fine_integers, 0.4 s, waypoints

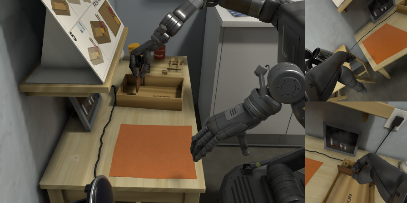R 633 -54 108, 6 39 -92, 99 -14 1, 0, tips 15 38 124, 24 53 125, 6 53 126, -10 42 56, -22 42 51. L 403 432 158, 0 0 -100, -100 0 0, 96, tips 15 12 123, 21 -106 124, 4 -106 125, -13 -107 122, -28 -104 102. Base. Camera 542 985 641, 3 -85 -53, -100 -4 0
63268,-5383,10820,-21456,-18730,-4534,29,1504,3793,12406,2440,5305,12529,560,5340,12554,-1003,4218,5612,-2185,4151,5098,40251,43179,15817,22195,-22191,-2,9600,1504,1197,12309,2111,-10565,12424,402,-10619,12530,-1255,-10691,12154,-2815,-10437,10222,0,0,0

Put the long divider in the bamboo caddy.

63289,-5354,9392,-21350,-19023,-4504,0,1620,5046,11922,2258,4638,12270,529,4667,12234,-1052,4169,5671,-2114,4067,5164,40243,43179,15815,22204,-22202,-10,9600,1503,1197,12309,2111,-10565,12424,402,-10619,12530,-1256,-10691,12154,-2816,-10437,10222,1,1,0
